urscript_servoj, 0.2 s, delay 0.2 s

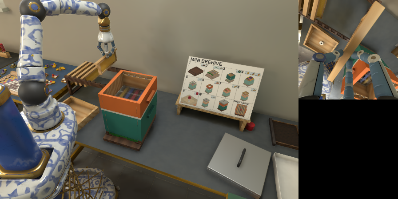R joints -8 33 -59 87 31 77 57, 469 -242 380, 2 5 -100, -37 -93 -6, 18, tips 0 -22 147, 11 9 144, -11 10 145. Torso joints 585. Base. Camera -601 -478 884, 78 -1 -62, -1 -100 0
servoj([-0.1327, 0.5692, -1.0227, 1.5270, 0.5450, 1.3520, 0.9950])
rq_move(223)
set_thumb([0.000, -0.022, 0.147])
set_index([0.011, 0.009, 0.144])
set_middle([-0.011, 0.010, 0.145])
set_torso([0.585])
set_base([0.000, 0.000, 0.0000])

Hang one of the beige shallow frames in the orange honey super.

servoj([-0.0029, 0.4995, -1.0913, 1.4827, 0.4776, 1.4694, 0.8350])
rq_move(249)
set_thumb([0.000, -0.013, 0.143])
set_index([0.007, 0.004, 0.141])
set_middle([-0.006, 0.004, 0.142])
set_base([0.000, 0.000, 0.0001])
